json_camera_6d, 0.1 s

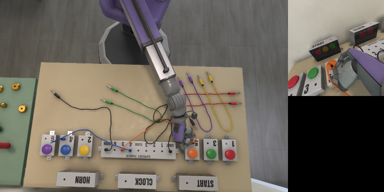R 223 219 1026, 69 51 51, -56 82 -7, 0, tips 17 37 105, 20 57 104, 7 32 70, -8 29 64, -17 31 56. Base. Camera 1120, 0 -23 -97
{"arm": {"position": [0.223, 0.219, 1.026], "rotation": [0.455, 0.242, -0.857, -0.561, 0.825, -0.065], "gripper": 0.000, "thumb": [0.017, 0.037, 0.105], "index": [0.020, 0.057, 0.104], "middle": [0.007, 0.032, 0.070], "ring": [-0.008, 0.029, 0.064], "little": [-0.017, 0.031, 0.056]}, "base": [0.000, 0.000, 0.000]}

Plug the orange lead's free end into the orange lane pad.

{"arm": {"position": [0.223, 0.219, 1.026], "rotation": [0.455, 0.242, -0.857, -0.562, 0.825, -0.066], "gripper": 0.000, "thumb": [0.018, 0.041, 0.101], "index": [0.020, 0.054, 0.101], "middle": [0.007, 0.033, 0.078], "ring": [-0.008, 0.030, 0.070], "little": [-0.016, 0.030, 0.061]}, "base": [0.000, 0.000, 0.000]}
